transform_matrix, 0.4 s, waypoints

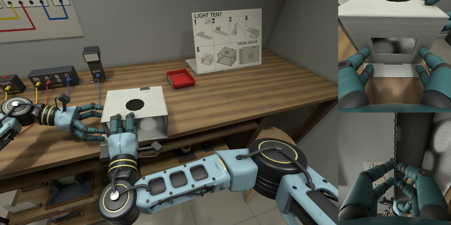R 403 209 111, 93 38 0, 1 -2 -100, 0, tips 19 -6 130, 19 7 130, -19 6 130, -19 -7 130. L 427 315 42, 35 -86 -38, -93 -38 0, 86, tips 19 51 131, 19 -51 131, -19 -51 131, -19 52 131. Base. Head 13 43. Camera 132 21 426, 71 16 -69, 22 -98 0
right matrix: 0.380 0.012 0.925 0.403 -0.925 -0.019 0.380 0.209 0.022 -1.000 0.004 0.111; gripper: 0.000; thumb: 0.019 -0.006 0.130; index: 0.019 0.007 0.130; middle: -0.019 0.006 0.130; ring: -0.019 -0.007 0.130
left matrix: 0.143 -0.927 0.347 0.427 -0.349 -0.375 -0.859 0.315 0.926 0.002 -0.378 0.042; gripper: 0.086; thumb: 0.019 0.051 0.131; index: 0.019 -0.051 0.131; middle: -0.019 -0.051 0.131; ring: -0.019 0.052 0.131
base: 0.000 0.000 0.000
head: 0.220 0.758

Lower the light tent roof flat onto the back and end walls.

right matrix: 0.381 0.011 0.924 0.402 -0.924 -0.023 0.382 0.209 0.026 -1.000 0.001 0.111; gripper: 0.002; thumb: 0.019 -0.009 0.130; index: 0.019 0.010 0.130; middle: -0.019 0.010 0.130; ring: -0.019 -0.010 0.131
left matrix: 0.147 -0.925 0.351 0.413 -0.349 -0.380 -0.857 0.345 0.926 0.004 -0.378 0.056; middle: -0.019 -0.052 0.131; ring: -0.019 0.051 0.131
